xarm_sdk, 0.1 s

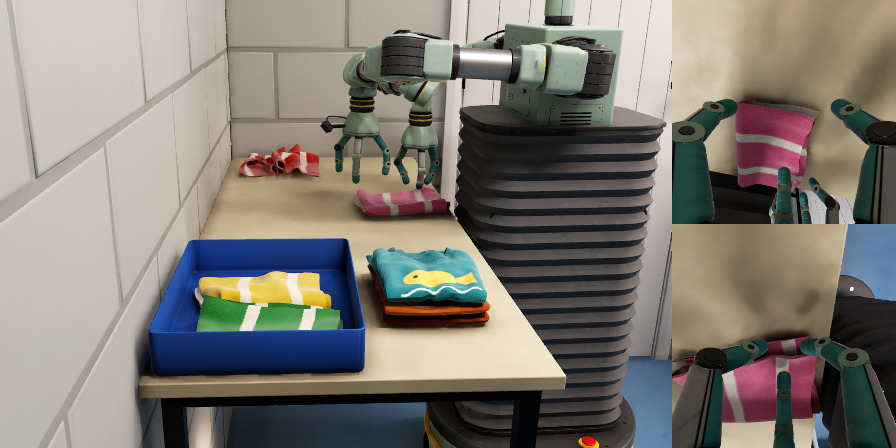R 301 -150 50, 0 -1 -100, -84 54 -1, 44, tips 0 -30 147, 26 15 147, -26 15 146. L 463 -67 98, 1 1 -100, 71 -71 0, 116, tips 0 66 147, 57 -33 146, -57 -33 147. Base. Camera 660 1574 506, -8 -95 -31, -100 8 1
right.set_servo_cartesian([301.2, -150.5, 50.0, -179.6, -0.8, -122.5])
right.set_gripper_position(261)
right.move_thumb(0.0, -29.7, 146.6)
right.move_index(25.9, 15.1, 146.7)
right.move_middle(-25.9, 14.9, 146.4)
left.set_servo_cartesian([462.9, -67.4, 97.9, 179.9, -0.7, 45.1])
left.set_gripper_position(693)
left.move_thumb(0.0, 66.1, 146.7)
left.move_index(56.8, -32.6, 146.5)
left.move_middle(-57.3, -33.0, 146.9)
base.move(0.0, 0.0, 0.0)

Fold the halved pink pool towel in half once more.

right.set_servo_cartesian([302.1, -151.5, 65.3, -179.6, -0.8, -122.5])
right.set_gripper_position(260)
right.move_thumb(0.0, -29.5, 146.5)
right.move_index(26.1, 15.2, 146.8)
right.move_middle(-25.8, 14.8, 146.5)
left.set_servo_cartesian([462.8, -67.4, 97.9, 179.9, -0.7, 45.1])
left.set_gripper_position(697)
left.move_thumb(0.0, 66.2, 146.7)
left.move_index(57.0, -32.6, 146.4)
left.move_middle(-57.3, -32.5, 146.9)
base.move(0.0, 0.1, 0.0)
